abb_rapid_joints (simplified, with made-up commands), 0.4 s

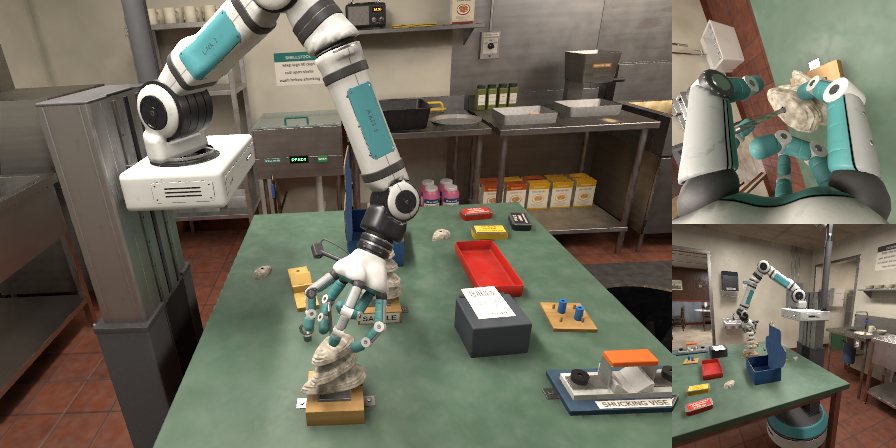R joints 24 47 111 -52 51 10, 381 -308 150, -44 -47 -76, 85 5 -52, 56, tips 0 -49 146, 37 -12 147, -12 -17 93, -22 31 147, -47 -15 147. Torso joints 888. Base. Camera 420 -933 633, -4 91 -41, 100 2 -5
MoveAbsJ [23.8,47.3,111.3,-52.0,50.6,9.6], v10, fine, tool0;
g_MoveTo 56.4;
Set_thumb [0.0,-49.3,146.5];
Set_index [36.7,-12.2,146.7];
Set_middle [-12.4,-16.8,92.9];
Set_ring [-22.4,31.1,146.5];
Set_little [-46.6,-15.0,146.7];
Set_torso [887.7];
Set_base [0.0,0.0,0.0];

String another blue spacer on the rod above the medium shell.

MoveAbsJ [16.6,46.2,108.6,-50.0,52.8,5.5], v200, fine, tool0;
g_MoveTo 57.1;
Set_thumb [0.0,-49.4,147.3];
Set_index [36.6,-12.8,146.9];
Set_middle [-12.3,-16.1,93.0];
Set_ring [-22.5,31.4,146.6];
Set_little [-47.0,-15.5,147.1];
